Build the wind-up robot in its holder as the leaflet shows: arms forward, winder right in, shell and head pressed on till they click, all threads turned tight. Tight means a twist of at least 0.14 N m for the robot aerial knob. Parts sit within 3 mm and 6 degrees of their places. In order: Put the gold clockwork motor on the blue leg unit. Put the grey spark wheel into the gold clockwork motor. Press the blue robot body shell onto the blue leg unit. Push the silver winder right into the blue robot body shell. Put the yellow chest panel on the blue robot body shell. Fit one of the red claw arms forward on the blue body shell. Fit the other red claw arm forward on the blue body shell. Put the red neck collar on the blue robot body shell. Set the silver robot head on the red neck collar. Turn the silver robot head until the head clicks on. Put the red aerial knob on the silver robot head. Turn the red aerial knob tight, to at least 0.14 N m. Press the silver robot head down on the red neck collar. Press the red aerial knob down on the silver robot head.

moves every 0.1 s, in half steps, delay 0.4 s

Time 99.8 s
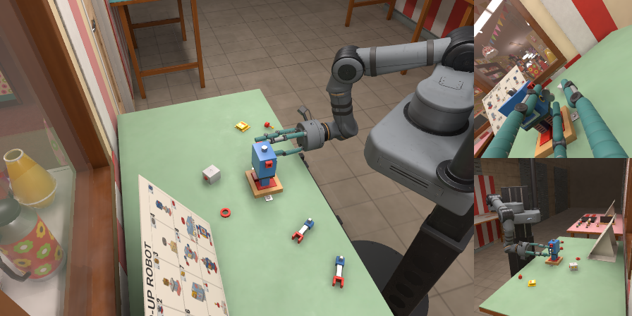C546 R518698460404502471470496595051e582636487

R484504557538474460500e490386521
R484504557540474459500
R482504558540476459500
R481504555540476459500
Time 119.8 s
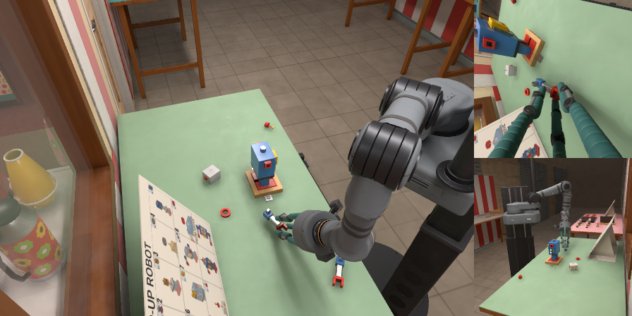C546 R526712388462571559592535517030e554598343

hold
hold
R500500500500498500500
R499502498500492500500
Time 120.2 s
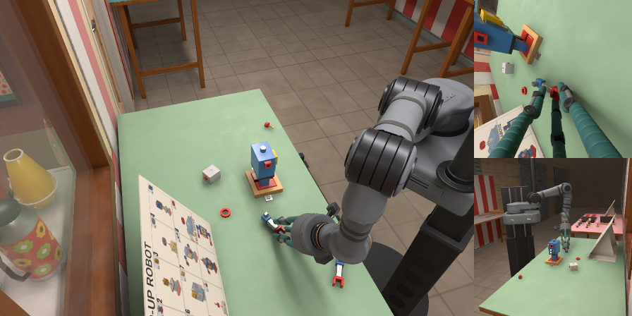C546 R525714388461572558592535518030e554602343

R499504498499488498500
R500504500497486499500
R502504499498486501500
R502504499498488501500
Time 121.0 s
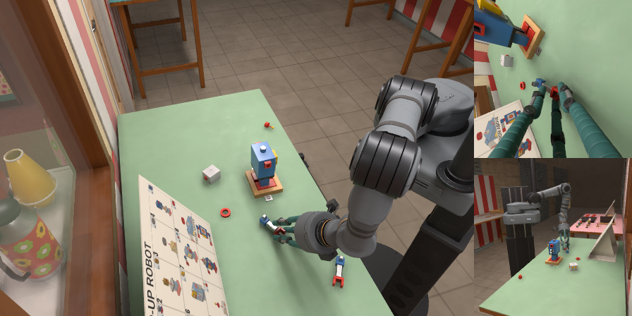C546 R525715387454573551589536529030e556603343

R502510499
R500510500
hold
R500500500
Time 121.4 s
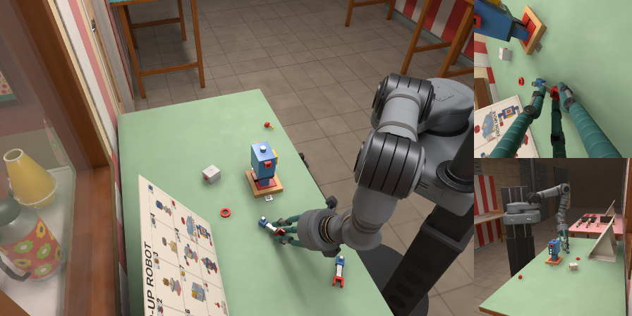C546 R525717387451574547587536535030e558604343

hold
hold
hold
hold
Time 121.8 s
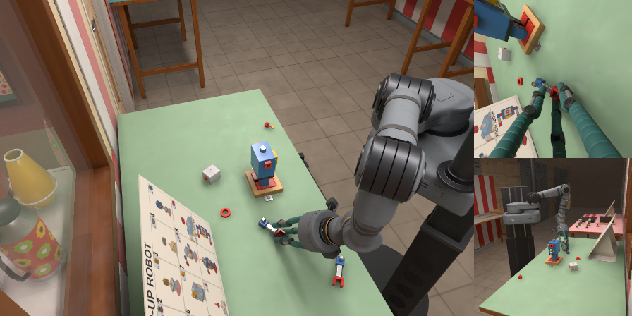C546 R525717387451573547587536535030e558605343

hold
R500500500500500500510
R498500501500498500508
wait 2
R503496501
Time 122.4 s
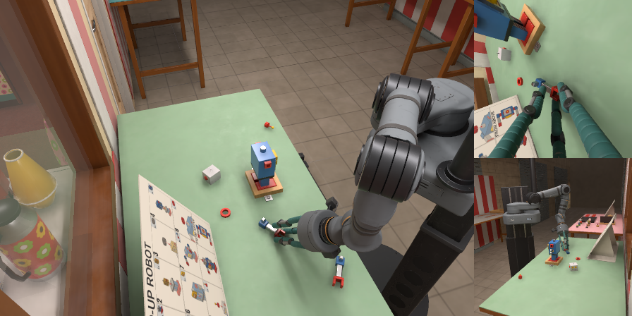C546 R525717387451573547587536535030e558605343

R509480495
R513460486501498502500
R520440481507492505500
R520440481511488508506
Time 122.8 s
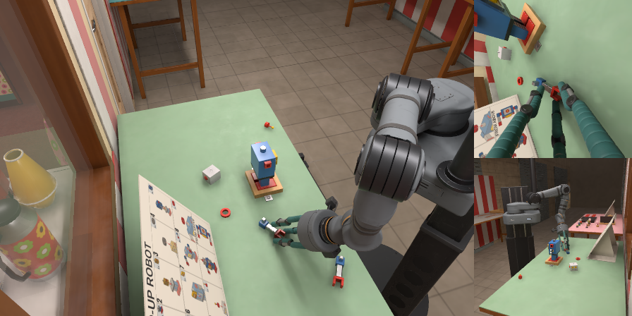C546 R525717387450573546586536535038e558605343

R512470487510490506500
R503496496
R498504501503500501500
hold
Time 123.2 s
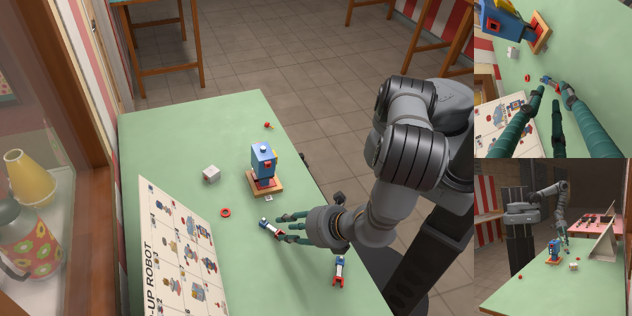C546 R529706383446570546583537541039e566595340

hold
hold
hold
R496514505
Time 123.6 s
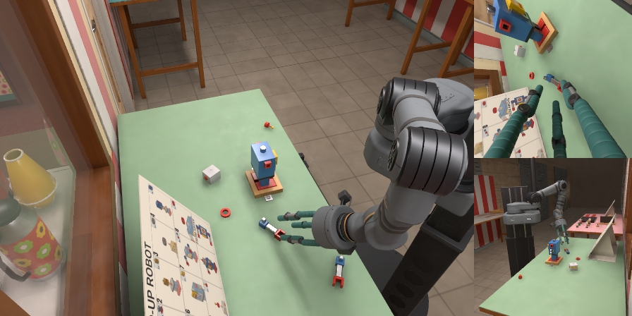C546 R530705383444568547582537544044e568596338

R493526508501498502500
R490532512
R489532510
R488532508
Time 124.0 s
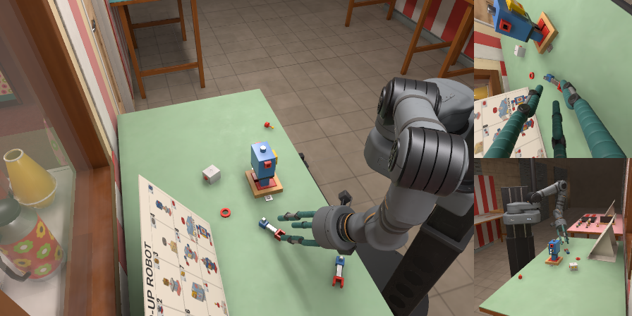C546 R529706383444568547582537544045e568598338

R490530507
R494522505
R496514502
R498506501
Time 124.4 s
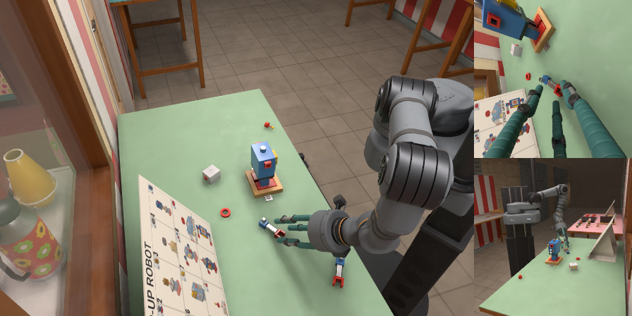C546 R527713385443567547581538545045e565606338

R498502501
hold
R498502501500500500460
R498502501500500500460
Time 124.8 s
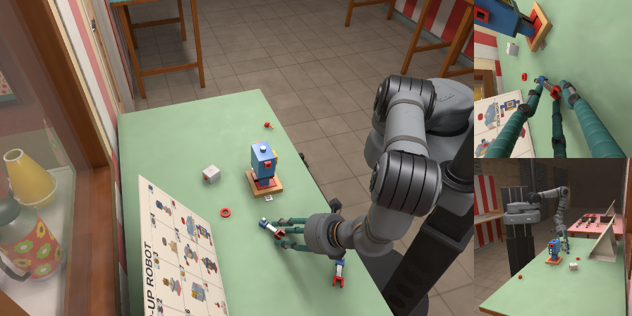C546 R526717386443567547581538545044e564609339

R498502501500500500460
R498502501500500500460
hold
hold
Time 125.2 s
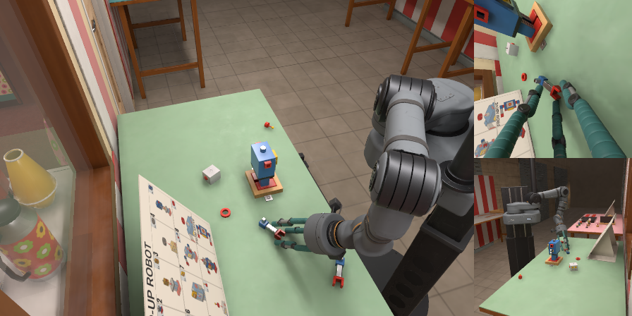C546 R526717386443568547581537545041e564609339

hold
hold
hold
hold
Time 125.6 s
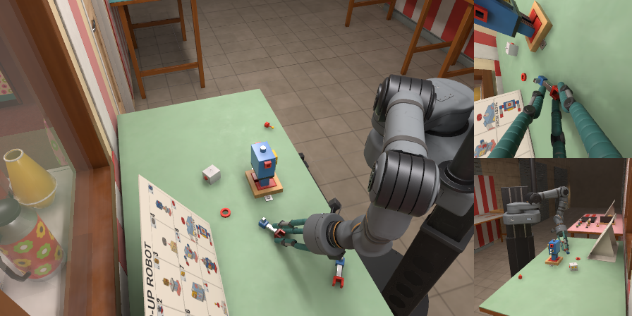C546 R526717386443568547581537545031e563609339

R500480500498502501500
R500460500496506500500
R498454501482520500500
R494458501469536500500
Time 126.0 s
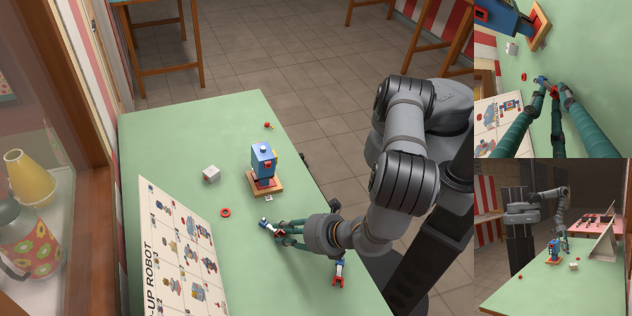C546 R526717386443568547581537545030e563609339

R491462500462546501500
R491464500462548504500
R492466502463548503500
R494468501465548502500
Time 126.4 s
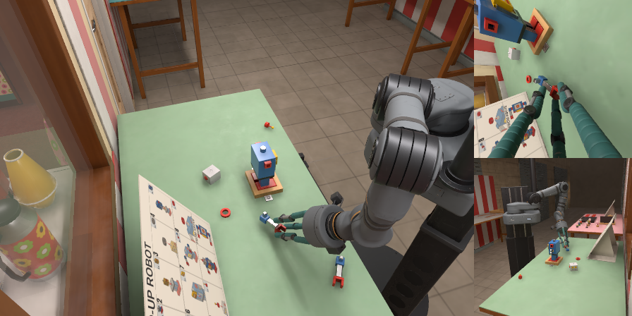C546 R526709386448572546585541532030e562600342

R493470504466550504500
R491472505466552504500
R491474505468552503500
R491474505471552504500
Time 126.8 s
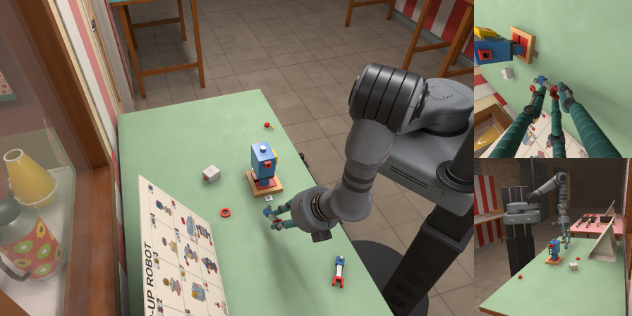C546 R524701386462584540588546488030e555582357

R492474506473552505500
R492474506473554505500
R494476505475554504500
R495478507477554503500
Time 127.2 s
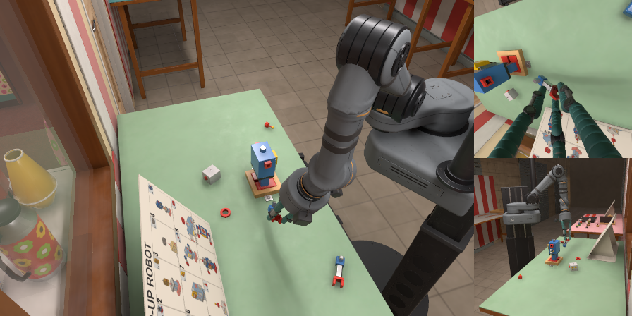C546 R522694387474592529570539440030e551568376

R495478507478556505500
R494478510479556506500e509478531
R496478511480556505500e513480529
R498478510482556505500
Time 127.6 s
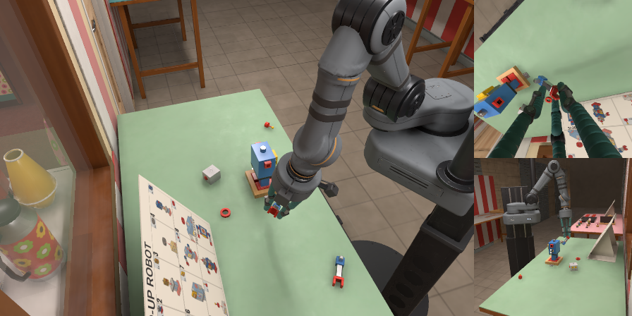C546 R521689389480596521542528414030e551563384

R496478511482556505500
R497480513481556503500
R500482513481556503500
R502482513482556500500
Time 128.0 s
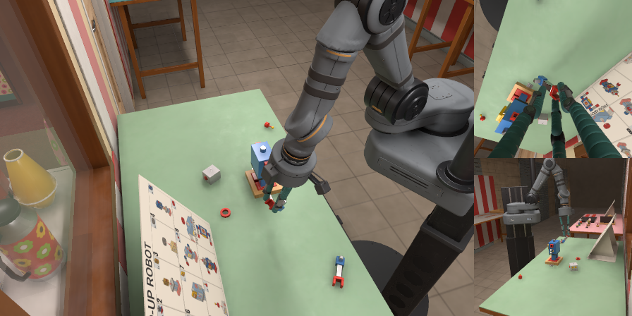C546 R520683391484598512495512401030e554557394

R502482513482558500500
R502482513482558500500
R503484514481556498500
R504484516482556496500
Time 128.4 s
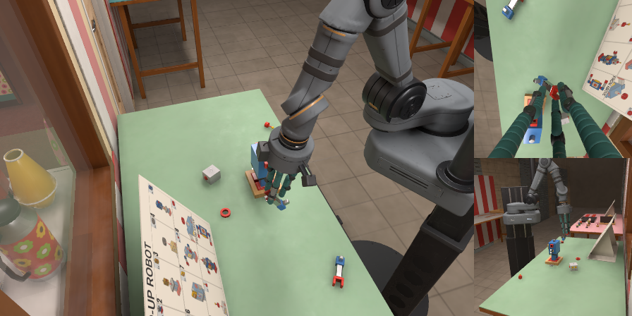C546 R520679394485599506458499409030e556555399

R505484515481556494500
R505484513480556492500
R505486515479556490500
R505486515478556489500
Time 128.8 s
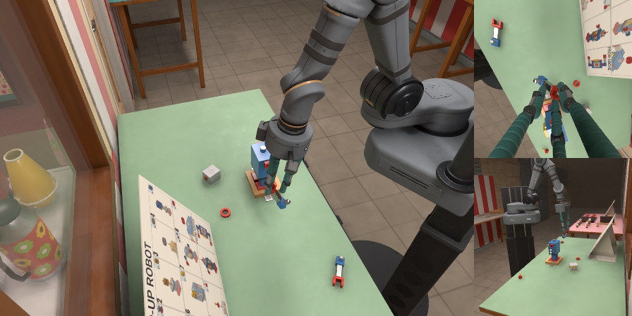C546 R520675397487599498424489436030e560552407

R508486516479554486500
R508486516478552484500
R508488516478552482500
R506490517479552481500
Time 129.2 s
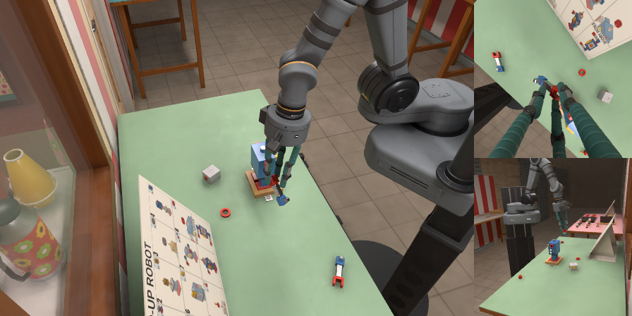C546 R522672400490599487402488482030e562550417

R509492518478552480500
R511492517477550476500
R512496519476548474500
R511500521475548472500
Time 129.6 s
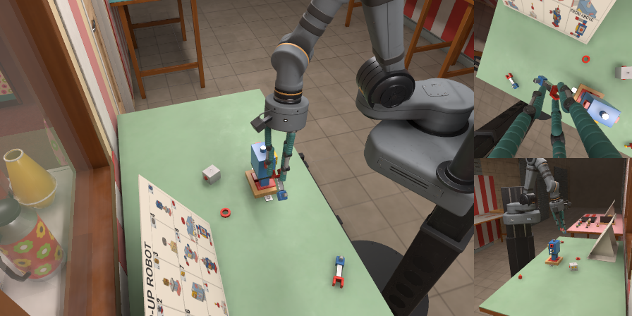C546 R524669404495596474403501523030e562550424

R511506521474546471500
R513508520473544469500
R513512520473542469500
R513514520470540468500
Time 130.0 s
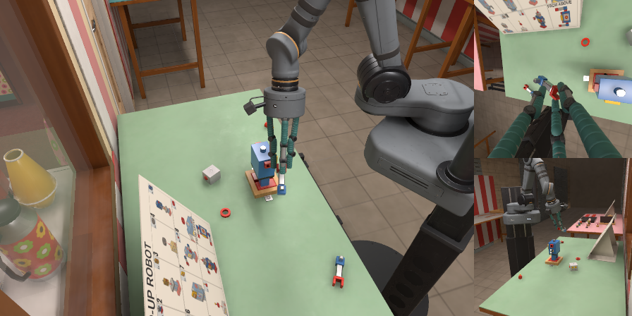C546 R526668408500591458420526555030e558552434

R512516519468540467500
R511518517468538467500
R513520516467538470500
R514522513465536471500
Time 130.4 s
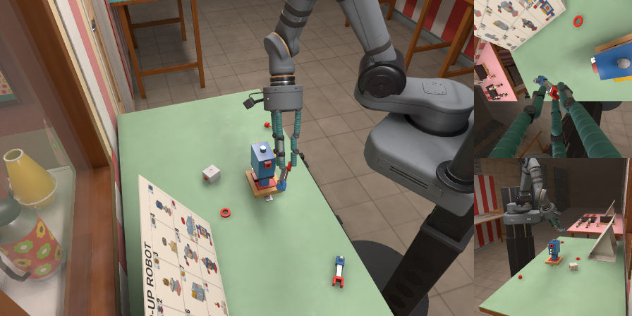C546 R528670411504581441446551567030e551556444

R513522512464536469500
R510524511462536470500
R512524510461536473500
R513526507461536473500
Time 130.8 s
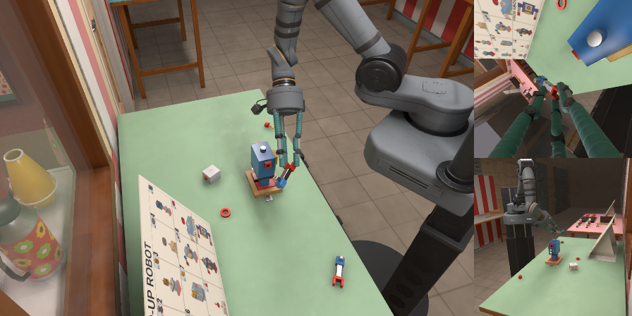C546 R531675415500559419485580558030e540573469

R513526507462536474500
R512526505461536477500
R512526505461538477500
R512524505461540477500
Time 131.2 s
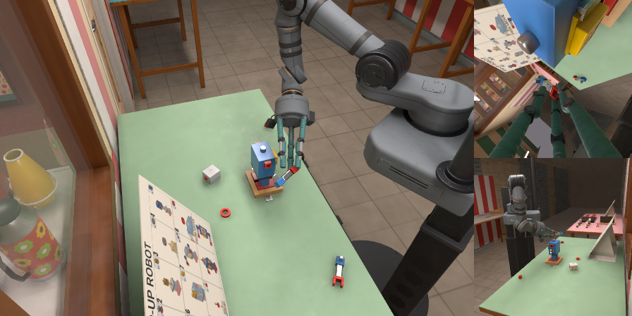C546 R534680417487533407518594530030e539597491

R511522508465538480500
R506518512469534484500
R498514530484520490500
R490510546495506496500
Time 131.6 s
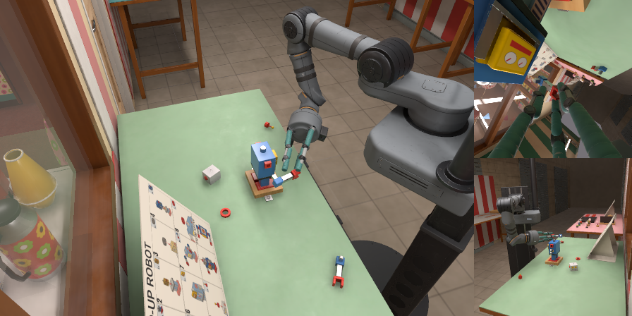C546 R536685418466511407535593498030e546619503

R490506534
hold
hold
hold
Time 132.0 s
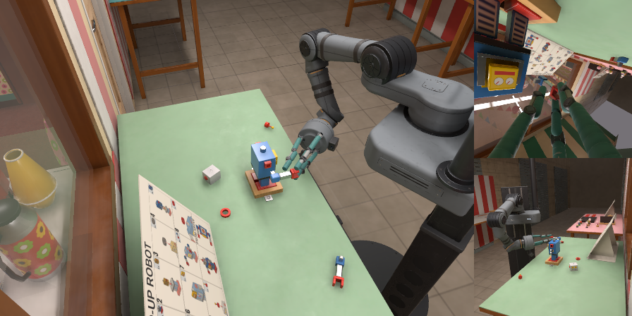C546 R536689425448498415541587473030e561638512

R500500500
R499500503
R498500505
R497500508498502501500
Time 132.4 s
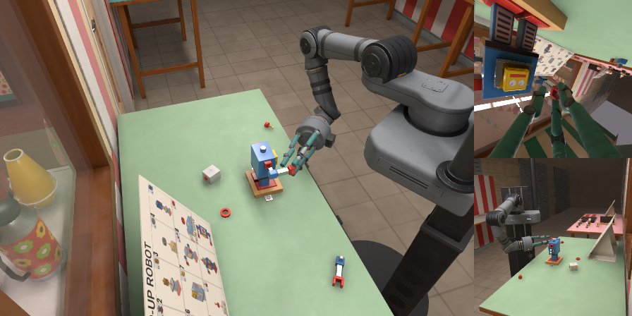C546 R536689426448498414541587473030e561637513

R496500511
R496500511
R496500511
R497500508
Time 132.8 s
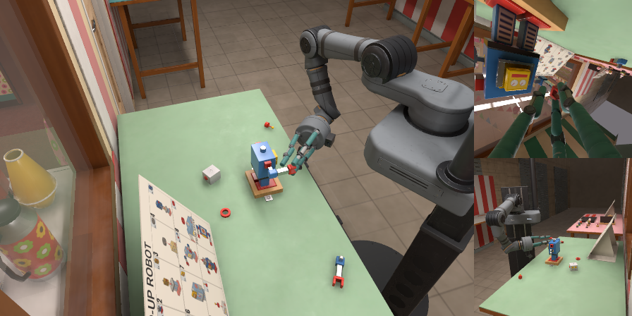C546 R535689427448498415541587473030e562637513

hold
hold
hold
hold
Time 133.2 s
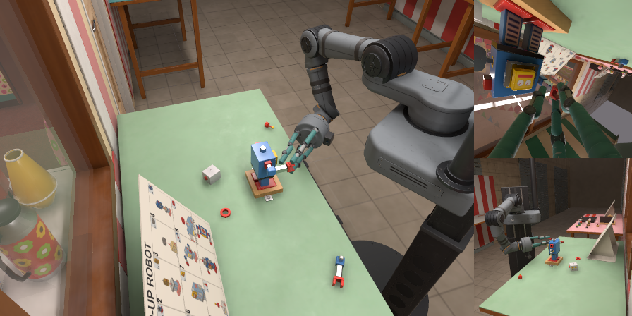C546 R535689429448497415541587472030e562637513

R497500504
R496500509
R496502511
R496502513
R494502514
R494502514
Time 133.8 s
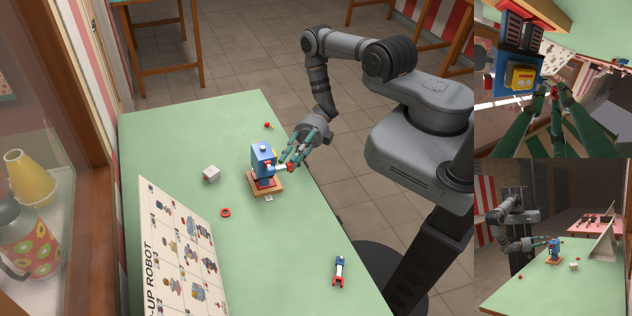C546 R534689430448497414541587472030e562637513

R495502512
hold
R498502505
hold
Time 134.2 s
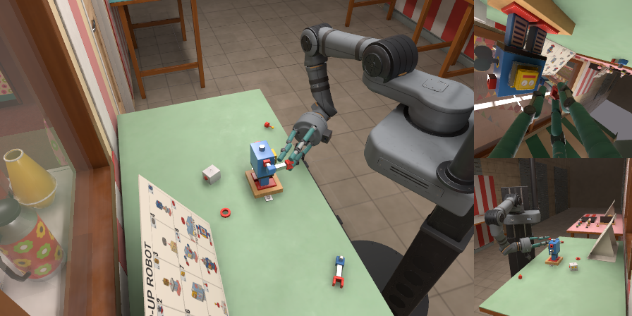C546 R534689432449497414541587472030e562636514

hold
R499502498
R501502493
R503500487
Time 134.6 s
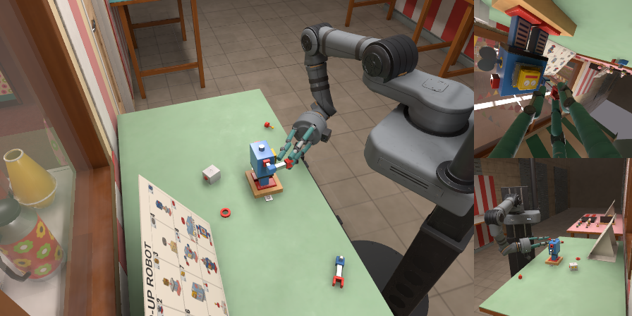C546 R534689433448497414541587472030e562636514

R503500485
R505498484
R503500487
R502500495
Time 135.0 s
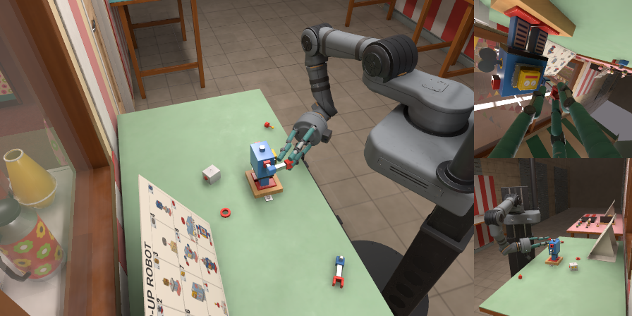C546 R534689432447498415541587472030e562636514

hold
hold
hold
R501500497500502500500
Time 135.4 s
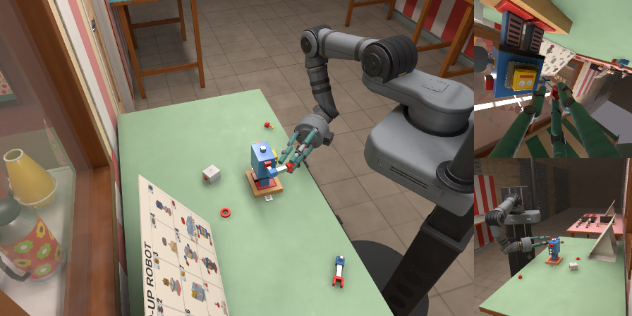C546 R534689429447497415541587472030e562637513

R503500496500506500500
R502500499500506500500
R500500504
R497500508
hold
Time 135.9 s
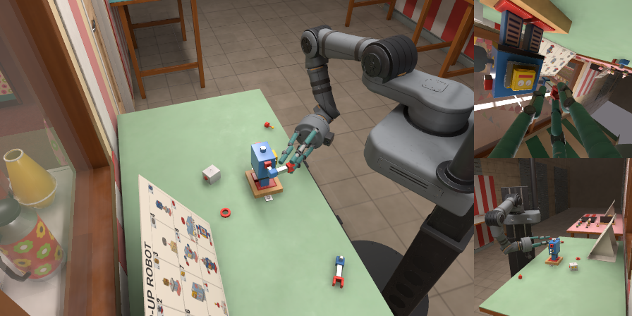C546 R535689429446497416540587471030e563638514

hold
R500500500500502500500
hold
hold
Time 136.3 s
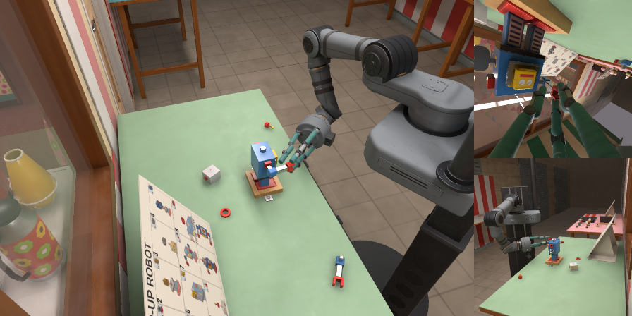C546 R534689430445497417540587471030e564638514

R499500503
R499500507
R498502510
R496502511
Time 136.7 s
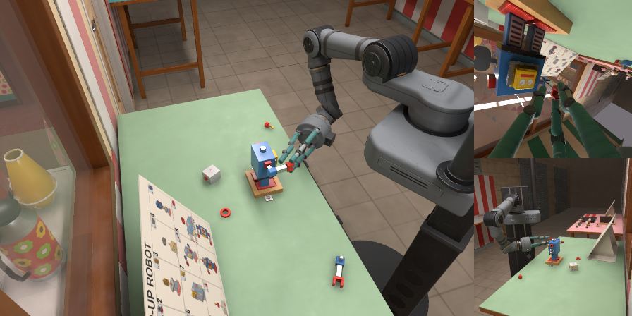C546 R534689430444497417540587471030e564638514

R496500511
R496500511
R496500509
hold
